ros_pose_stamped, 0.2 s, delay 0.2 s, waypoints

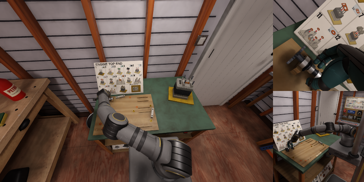R 548 367 40, -1 -1 -100, 100 2 -1, 32, tips 13 17 104, 20 62 105, 5 62 105. Base. Camera 17 155 745, 65 -4 -76, -6 -100 0
pose: {position: {x: 0.5482, y: 0.3673, z: 0.0402}, orientation: {x: -0.701, y: -0.713, z: 0.004, w: 0.000}}
gripper: {position: 0.0323}
thumb: {thumb_x: 0.0127, thumb_y: 0.0171, thumb_z: 0.1041}
index: {index_x: 0.0199, index_y: 0.0620, index_z: 0.1052}
middle: {middle_x: 0.0050, middle_y: 0.0620, middle_z: 0.1053}
base: {forward: 0.0000, left: 0.0000, turn_left: 0.000}

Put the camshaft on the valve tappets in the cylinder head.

pose: {position: {x: 0.5484, y: 0.3676, z: 0.0387}, orientation: {x: -0.701, y: -0.713, z: 0.003, w: 0.000}}
gripper: {position: 0.0234}
thumb: {thumb_x: 0.0126, thumb_y: 0.0211, thumb_z: 0.1041}
index: {index_x: 0.0199, index_y: 0.0569, index_z: 0.1052}
middle: {middle_x: 0.0050, middle_y: 0.0570, middle_z: 0.1053}
base: {forward: 0.0001, left: -0.0001, turn_left: 0.000}
